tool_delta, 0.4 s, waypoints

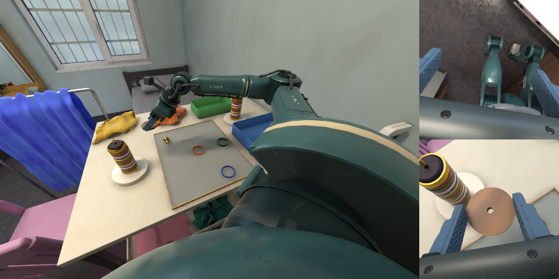R -233 302 451, -70 71 -1, -3 -1 100, 56. L -391 147 -48, 0 100 0, 65 0 76, 110. Base. Head -50 41. Camera 490, 0 65 76, 100 0 0

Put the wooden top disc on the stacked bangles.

R544428521511501490494 L500500500 B500500500
